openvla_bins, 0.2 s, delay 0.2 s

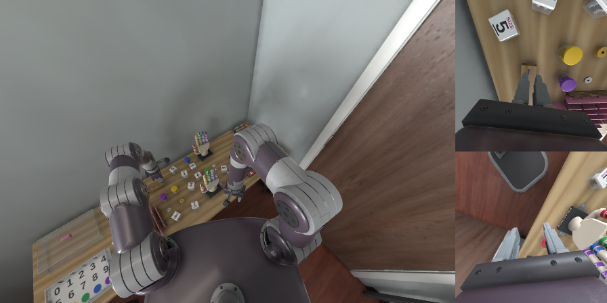R 34 240 797, 0 61 79, -96 -22 17, 49. L -420 171 949, 0 61 79, 43 71 -55, 14. Base. Camera 940, 0 -61 -79

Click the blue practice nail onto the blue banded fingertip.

128 128 128 128 128 128 134 128 128 128 128 128 128 37 128 128 128
